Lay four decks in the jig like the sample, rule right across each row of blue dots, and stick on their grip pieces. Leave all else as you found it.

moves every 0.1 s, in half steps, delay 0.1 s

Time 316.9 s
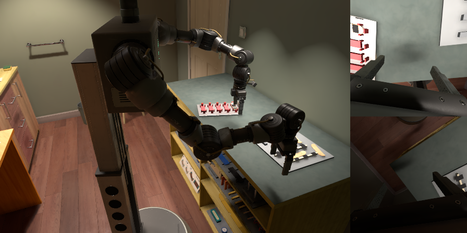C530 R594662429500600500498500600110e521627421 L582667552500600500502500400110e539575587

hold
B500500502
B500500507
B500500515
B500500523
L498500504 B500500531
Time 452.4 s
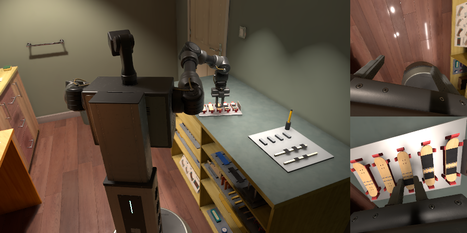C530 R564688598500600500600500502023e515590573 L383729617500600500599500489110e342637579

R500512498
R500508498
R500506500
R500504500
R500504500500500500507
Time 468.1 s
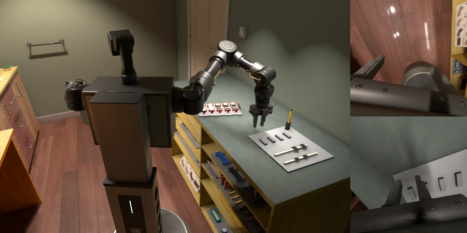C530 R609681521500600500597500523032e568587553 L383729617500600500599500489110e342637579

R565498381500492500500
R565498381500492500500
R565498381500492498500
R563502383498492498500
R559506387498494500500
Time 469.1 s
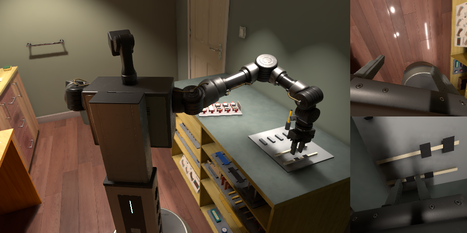C530 R636686471500600500594500533032e599595514 L383729617500600500599500489110e342637579

hold
R500500500500500500500
hold
hold
R500506500500498500500
R500514500
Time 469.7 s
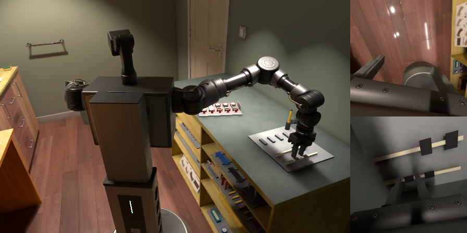C530 R636688470500600500594500534032e600595514 L383729617500600500599500489110e342637579

R500516500
R500514500
R500510500
R500508500
R500506500
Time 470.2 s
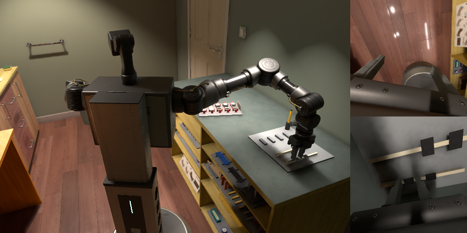C530 R636691470500600500594500534032e600597513 L383729617500600500599500489110e342637579

hold
R500502500
R500502500500500500490
hold
hold
hold
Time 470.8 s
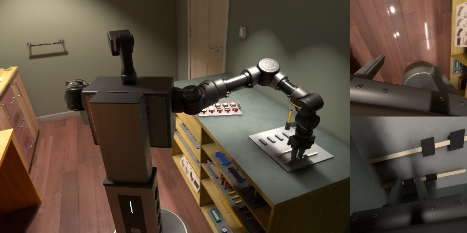C530 R636692470500600500594500534023e600597513 L383729617500600500599500489110e342637579

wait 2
R500500500
R500494502
R498480504
R492466508
R483458521
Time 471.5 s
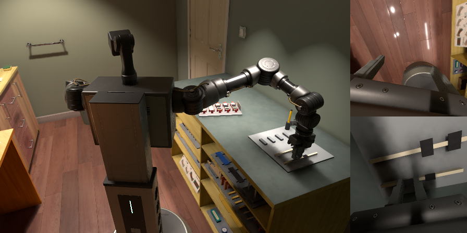C530 R636688471500600500594500534023e599596515 L383729617500600500599500489110e342637579

R474458535500502500500
R464466556500504500500
R455476570500504500500e457470566
R444484585500504500500
R434490597500506502500
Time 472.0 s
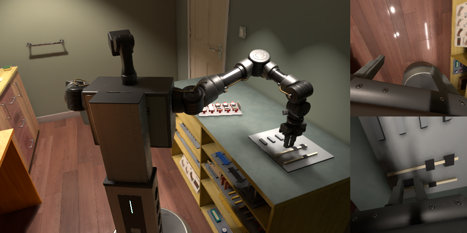C530 R628681483501600500595499532023e593590526 L383729617500600500599500489110e342637579

R428494603500508502500
R427496607500508500500
R427498607500508500500
R425498609500508502500
R427498607500510502500
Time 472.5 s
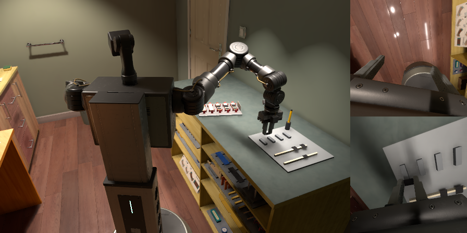C530 R610680510501600500597500526023e573586549 L383729617500600500599500489110e342638579

R427496607500510500500
R427498607500510500500
R427498609502508500500
R427498609502508502500
R427496607500510502500e395490529
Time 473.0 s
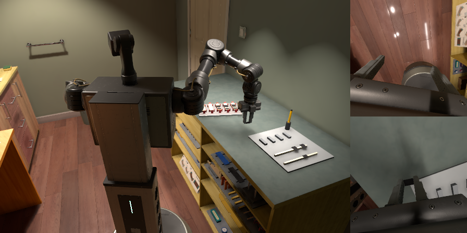C530 R591679538501600500598499518023e546585565 L383729617500600500599500489110e342638579

R427496607500510500500e393490523
R427496607500508500500
R427498607500508500500
R427498609502508500500
R427498609502508500500
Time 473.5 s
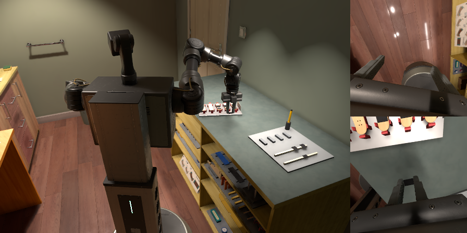C530 R573679565500600499600500510023e519584571 L383729617500600500599500489110e342637579

R429498605502508500500
R432504601500508500500
R440510591500506500500e464504498
R451522574500504502500
R461528558502504502500
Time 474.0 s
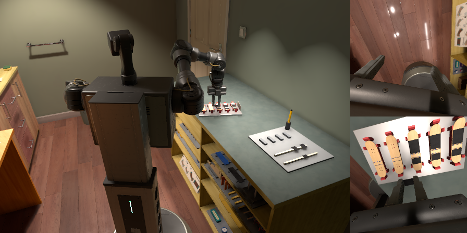C530 R555680593500600499600500504023e503586572 L383729617500600500599500489110e342638579

R478534535
R487532519
R496522506
hold
hold
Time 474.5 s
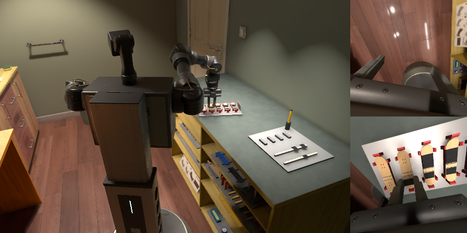C530 R551687598500600500600500503023e502590573 L383729617500600500599500489110e342637579

R500498500
hold
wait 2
R500506498
R500512498
R500516500
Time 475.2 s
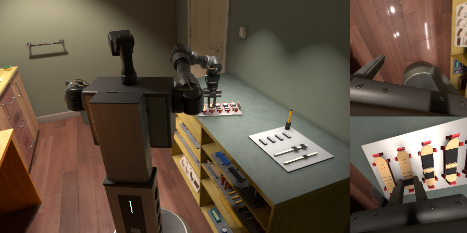C530 R551687598500600500600500503023e502591573 L383729617500600500599500489110e342638579

R500514500
R500510500
R500506498
hold
R502502500500502500507
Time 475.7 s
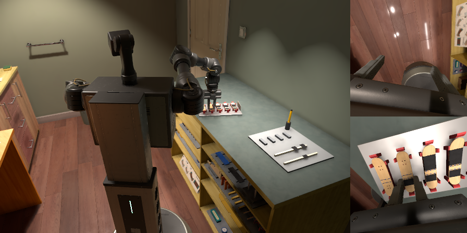C530 R551690598500600500600500503023e502593573 L383729617500600500599500489110e342638579

hold
hold
hold
hold
R500496498
R500492500
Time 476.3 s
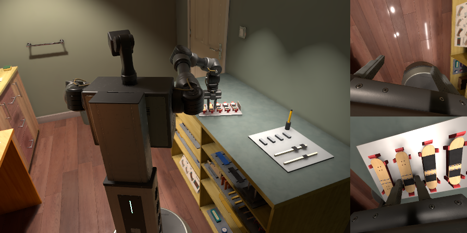C530 R551690598500600500600500502030e502593573 L383729617500600500599500489110e342638579

R500492500
hold
hold
R500498500500500500477
hold
hold
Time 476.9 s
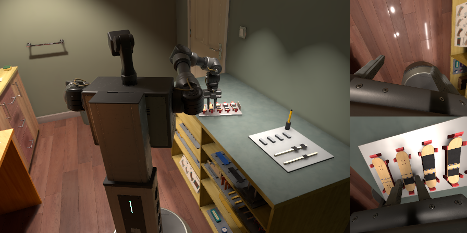C530 R551689598500600500600500502030e502592573 L383729617500600500599500489110e342638579

hold
hold
hold
R500502498
R500504498
R500506500
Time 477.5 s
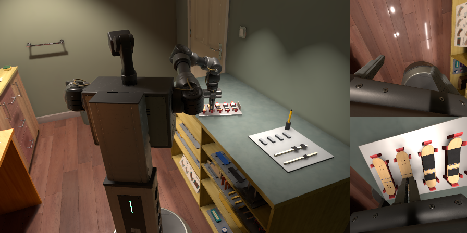C530 R551689598500600500600500502005e502592573 L383729617500600500599500489110e342638579

R500508500
R500508500
hold
hold
R504488496
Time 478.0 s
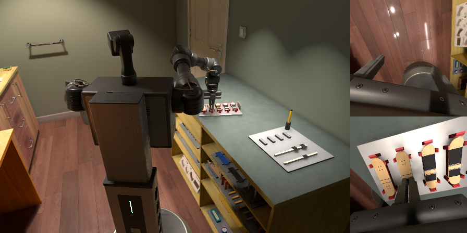C530 R551690598500600500600500502005e502593573 L383729617500600500599500489110e342637579

R509474488500498500527
R525462471
R540464452500496500500
R559472431500496500500
R574482415500494500500
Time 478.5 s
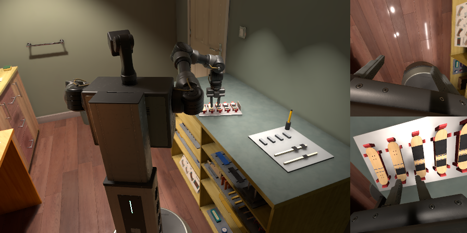C530 R557683591500600500600500504032e504589573 L383729617500600500599500489110e342638579

R584492404500494500500e568488499
R590496398500492500500
R589498394498490500500
R589498394498490500500
R589498396498490500500
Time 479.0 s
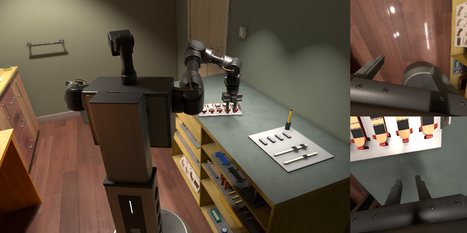C530 R581681563500600500599500512032e526587571 L383729617500600500599500489110e342637579

R589498396500490500500
R589498396500490500500
R589498394500490500500
R589498394500490500500e614504451
R589498394500490498500e610502443
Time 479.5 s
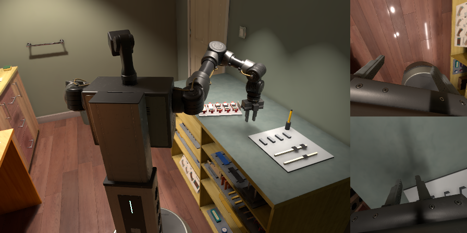C530 R601681539500600500598500519032e548588565 L383729617500600500599500489110e342637579

R589498396498490498500e605502435
R589498396498490500500e603500425
R589498396500490500500e600486409
R589500396500490500500e594490404
R588502398500492498500e584504406
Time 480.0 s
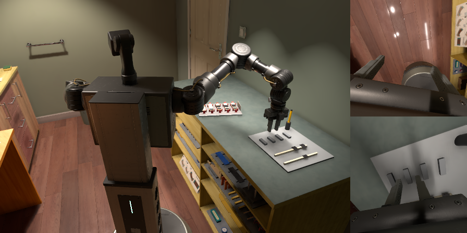C530 R624681512499600500596501528032e576587547 L383729617500600500599500489110e342637579

R584504402500492498500
R570514417
R555524435500496498500
R536530460
R519530479500498498500
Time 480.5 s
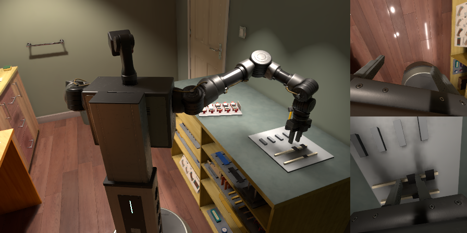C530 R642685490500600500594500533032e595592522 L383729617500600500599500489110e342637579

R508520494
hold
R500500500500500500500
hold
hold
R500508500
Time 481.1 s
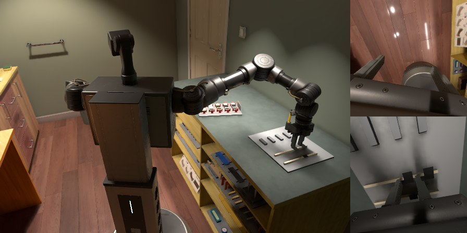C530 R643688489500600500594500534032e596594521 L383729617500600500599500489110e342637579

R500514502
R500518500
R500514500
R500510500
R500508500
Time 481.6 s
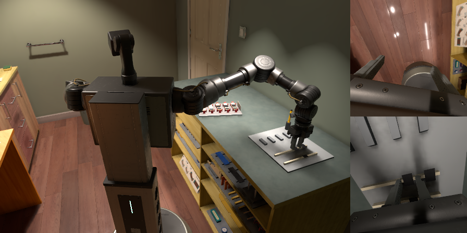C530 R643691489500600500594500534032e597596521 L383729617500600500599500489110e342637579

hold
R500504500
R500502500500498500490
hold
R500502500500500500500
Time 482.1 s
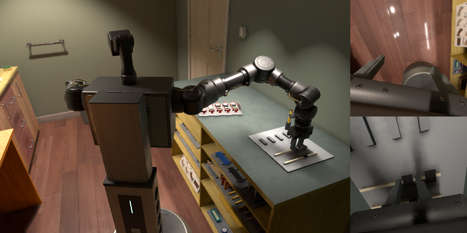C530 R643692490500600500594500535032e597597521 L383729617500600500599500489110e342637579

hold
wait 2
R500500500
R500496500
R496480504
R492464508
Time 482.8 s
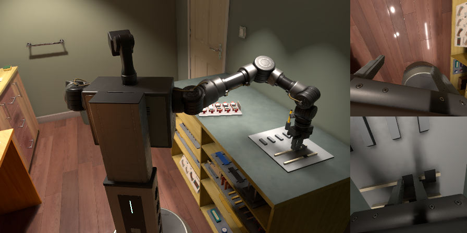C530 R643690490500600500594500534024e597596521 L383729617500600500599500489110e342637579

R481456523
R470456537500502500500
R454466556500504500500
R443474571500506500500
R430486587500506500500e432472581
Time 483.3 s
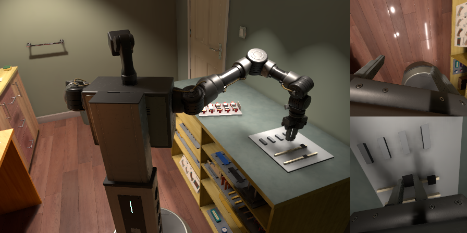C530 R636682498500600500595500532024e591590529 L383729617500600500599500489110e342637579

R420492598500506502500
R417496604500508502500
R415496606500508500500
R415498608500510500500
R413498606500510500500
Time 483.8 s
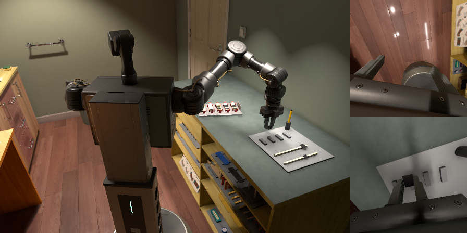C530 R616680524501600500597499526024e571585551 L383729617500600500599500489110e342637579

R415498606500510502500
R415496606500510502500
R415496606500510502500
R415498606500510500500e397488533
R415498606500510500500
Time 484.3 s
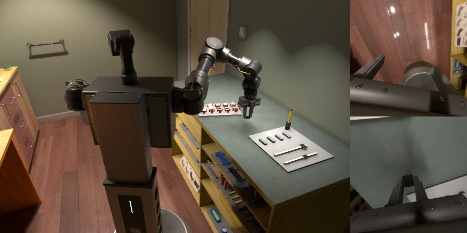C530 R594679551500600500599500517024e544583565 L383729617500600500599500489110e342637579

R415496608502510500500
R415496606502508500500
R415498606500508500500
R415498606500508500500
R417498604500510502500
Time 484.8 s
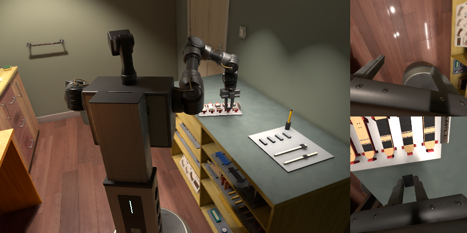C530 R570679581501600500600499509024e516582571 L383729617500600500599500489110e343637579

R418502600502508502500
R426508593502506500500e462504500
R437520577500504500500
R453528560500504500500
R472536537
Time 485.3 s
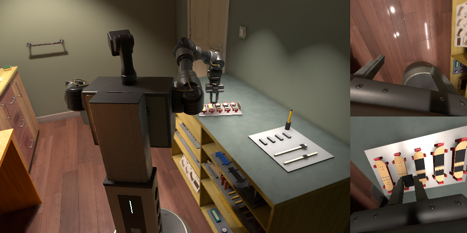C530 R554681602500600499600500504024e508583571 L383729617500600500599500489110e342637579

R485536521502502500500
R494522506
R498508500
hold
hold
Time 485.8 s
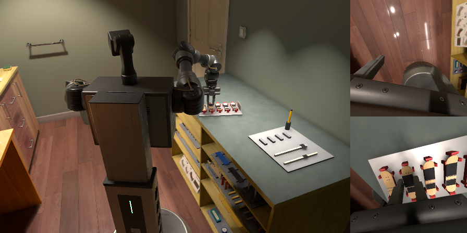C530 R551687606500600500600500502024e506588573 L383729617500600500599500489110e342637579

hold
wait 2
R500506500
R500512500
R500514500
R502512500
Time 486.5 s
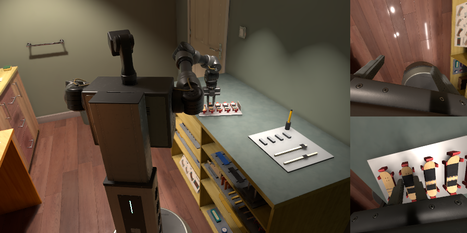C530 R551689606500600500600500502024e507589573 L383729617500600500599500489110e342637579

R500510500
R500506498
R500504500
R500502500500500500506
hold
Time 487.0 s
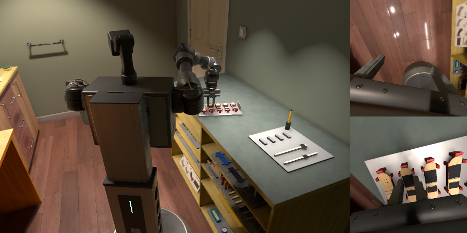C530 R551690606500600500600500502024e507591573 L383729617500600500599500489110e342637579

hold
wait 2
R500496500
R500492500
R500492500
R500494498
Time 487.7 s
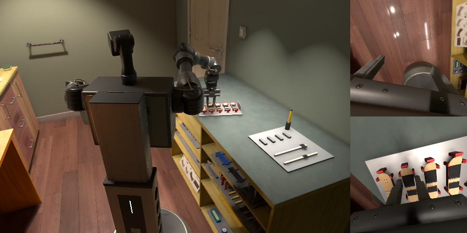C530 R551690606500600500600500502030e507590573 L383729617500600500599500489110e342637579

hold
R500500500500500500478
R500500500
hold
hold
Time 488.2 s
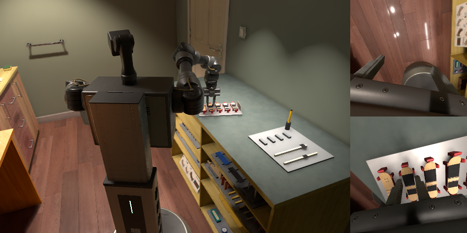C530 R551689606500600500600500502026e507590573 L383729617500600500599500489110e342637579

hold
hold
R500502500
R500506500
R500508500
R502508500
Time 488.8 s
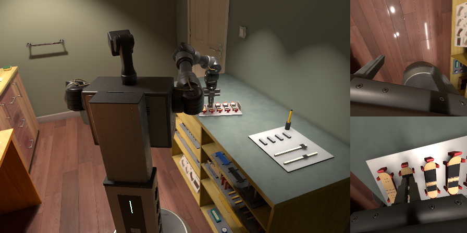C530 R551690606500600500600500502006e507590573 L383729617500600500599500489110e342637579

R502506500
hold
hold
R504492496
R509476488500500500526
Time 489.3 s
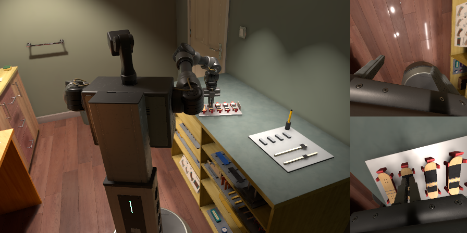C530 R551690606500600500600500502006e507591573 L383729617500600500599500489110e342637579

R521464473
R534464452500498500500
R551470432500496500500
R564482415500494500500
R574490403500494500500e546484496
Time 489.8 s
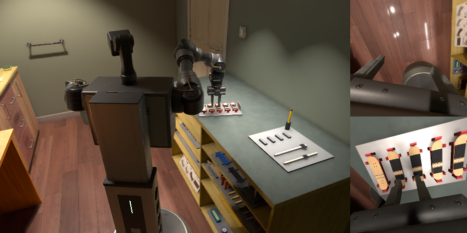C530 R561682592500600500600500505032e510585572 L383729617500600500599500489110e342637579

R580496396498494500500
R579498394498494500500
R581498392500492500500
R581498394500492500500
R581498392500492500500
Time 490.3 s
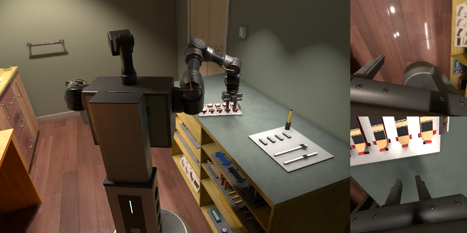C530 R579681568500600501599500510032e522583571 L383729617500600500599500489110e343637579

R579498392498492500500e593498478
R579498394498490500500
R579498394500490500500
R581498392500492500500
R581498392500492500500
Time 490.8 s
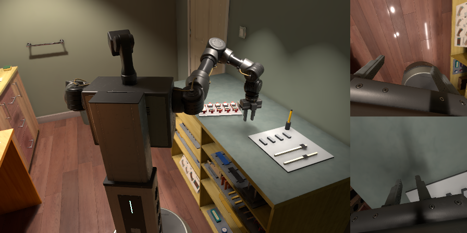C530 R601681538500600500598500518032e553584562 L383729617500600500599500489110e342637579

R579498394500490500500
R579498394500490498500
R579498394498492498500
R579498392498492500500e591506420
R579498392500492500500
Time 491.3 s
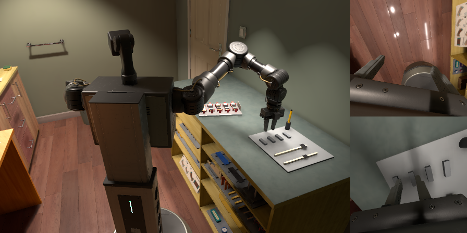C530 R619681514500600500597500526032e572586550 L383729617500600500599500489110e342637579

R581498392500492498500
R579500394500494498500
R578502398500494500500
R572508403500494500500
R560516417
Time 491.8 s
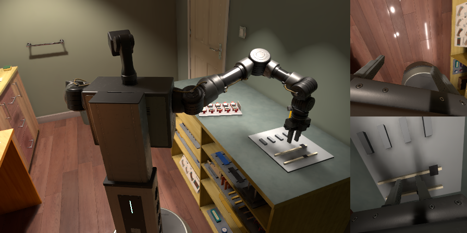C530 R639681487499600500595501532032e593589525 L383729617500600500599500489110e342637579

R547524436500498498500
R532528461500498498500
R517530479
R506520492
hold
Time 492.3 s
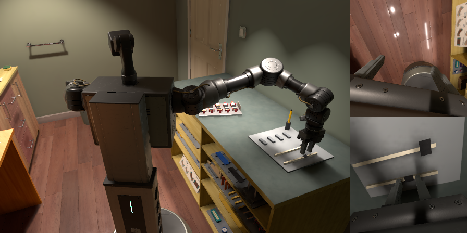C530 R648687475500600500594500534032e601595508 L383729617500600500599500489110e342637579

hold
R500498500
hold
R500504500
R500512500500498500500
R500516500
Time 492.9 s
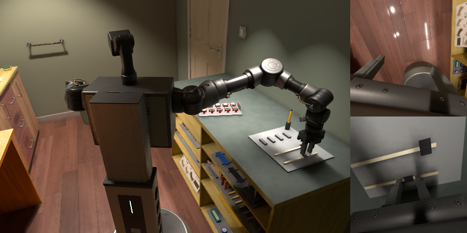C530 R648688475500600500594500534032e602596508 L383729617500600500599500489110e342637579

R500516500
R500512500
R500508500
R498506500
R498504500
